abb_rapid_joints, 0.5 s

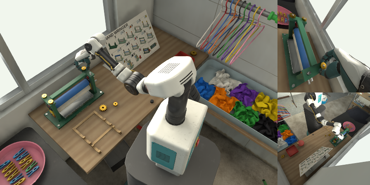R joints 55 14 65 29 -88 -28, 661 -296 199, 0 2 -100, 89 45 0, 22, tips 15 31 125, 24 66 125, 6 69 125, -10 41 66, -21 39 59. Torso joints 364. Base. Camera -99 468 1255, 29 -55 -78, -89 -46 0
MoveAbsJ [55.3,13.9,65.5,29.3,-87.7,-27.9], vmax, fine, tool0;
g_MoveTo 22.0;
Set_thumb [15.2,30.7,124.8];
Set_index [23.9,65.9,125.4];
Set_middle [5.8,69.5,125.0];
Set_ring [-10.0,40.6,65.6];
Set_little [-21.1,39.4,59.3];
Set_torso [363.9];
Set_base [0.0,0.0,0.0];

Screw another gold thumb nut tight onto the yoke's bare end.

MoveAbsJ [53.9,12.8,67.9,24.9,-86.6,-21.3], vmax, fine, tool0;
g_MoveTo 2.0;
Set_thumb [18.1,58.4,112.5];
Set_index [22.0,49.5,120.6];
Set_middle [5.3,54.4,119.4];
Set_ring [-9.9,40.5,59.3];
Set_little [-20.5,39.9,54.7];
Set_base [0.0,0.1,0.0];
